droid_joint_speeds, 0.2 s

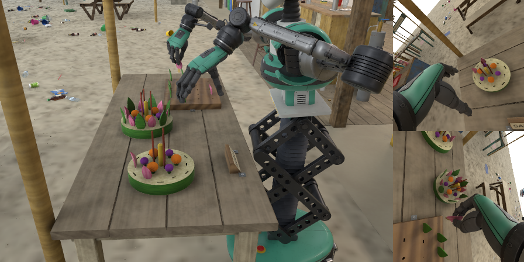R joints 74 57 -50 117 76 -86 -9, 476 -184 219, 12 -29 -95, 54 82 -18, 2, tips 15 37 124, 24 55 126, 6 54 125, -10 41 59, -21 40 53. L joints 83 113 -51 136 86 -79 47, 350 399 281, -1 1 -100, -94 -34 0, 96, tips 15 12 123, 21 -106 124, 4 -106 125, -13 -107 122, -28 -104 102. Torso joints 258. Base. Camera 313 1279 612, 5 -89 -45, -100 -6 0

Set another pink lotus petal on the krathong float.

[0.00, -0.01, 0.00, -0.01, 0.00, 0.00, 0.00, 1.00, 0.000, 0.000, 0.000, 0.000, 0.000, 0.000, 0.000, 0.000, 0.000, 0.000, 0.000, 0.000, 0.000, 0.000, 0.000, 0.00, 0.00, 0.00, 0.00, 0.00, 0.00, 0.00, 0.00, 0.000, 0.000, 0.000, 0.000, 0.000, 0.000, 0.000, 0.000, 0.000, 0.000, 0.000, 0.000, 0.000, 0.000, 0.000, 0.000, -0.003, 0.220, 0.42]
